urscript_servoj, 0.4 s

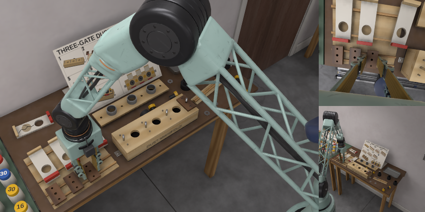R joints -31 44 104 0 31 30, 690 396 40, 0 0 -100, 2 -100 0, 43. Torso joints 153. Camera 69 573 1117, 50 -40 -77, -61 -79 1
servoj([-0.5411, 0.7703, 1.8231, -0.0015, 0.5443, 0.5212])
rq_move(193)
set_torso([0.153])

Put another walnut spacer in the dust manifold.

servoj([-0.5411, 0.7282, 1.8142, -0.0015, 0.5953, 0.5212])
rq_move(206)
